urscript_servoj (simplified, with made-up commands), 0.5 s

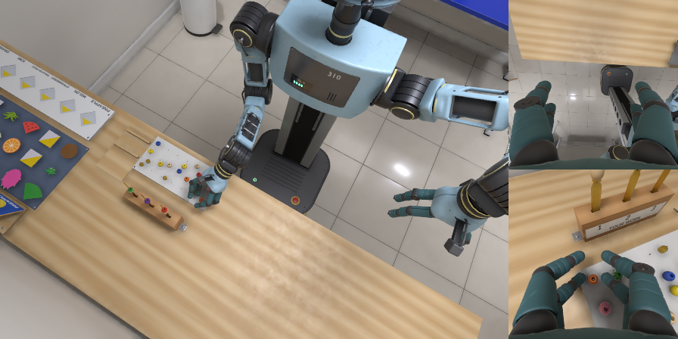R joints -5 -8 -17 114 -38 -74 127, 501 -183 45, 65 -31 -70, -43 -90 0, 21, tips 19 -19 131, 19 19 131, -19 19 131, -19 -19 131. L joints 164 52 -137 89 128 -110 116, 404 342 455, 0 0 -100, 0 -100 0, 112, tips 19 66 131, 19 -66 131, -19 -66 131, -19 66 131. Torso joints 708. Base. Camera 716 68 1078, -36 -12 -93, -47 88 6
right: servoj([-0.0956, -0.1472, -0.3041, 1.9881, -0.6652, -1.2883, 2.2249])
right: rq_move(206)
right: set_thumb([0.019, -0.019, 0.131])
right: set_index([0.019, 0.019, 0.131])
right: set_middle([-0.019, 0.019, 0.131])
right: set_ring([-0.019, -0.019, 0.131])
left: servoj([2.8664, 0.9144, -2.3849, 1.5517, 2.2369, -1.9142, 2.0163])
left: rq_move(0)
left: set_thumb([0.019, 0.066, 0.131])
left: set_index([0.019, -0.066, 0.131])
left: set_middle([-0.019, -0.066, 0.131])
left: set_ring([-0.019, 0.066, 0.131])
set_torso([0.708])
set_base([0.000, 0.000, 0.0000])

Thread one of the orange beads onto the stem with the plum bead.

right: servoj([-0.1990, -0.0756, -0.3795, 1.9349, -0.8752, -1.0665, 2.4661])
right: rq_move(207)
right: set_index([0.019, 0.018, 0.131])
left: servoj([2.8649, 0.9125, -2.3846, 1.5492, 2.2374, -1.9143, 2.0153])
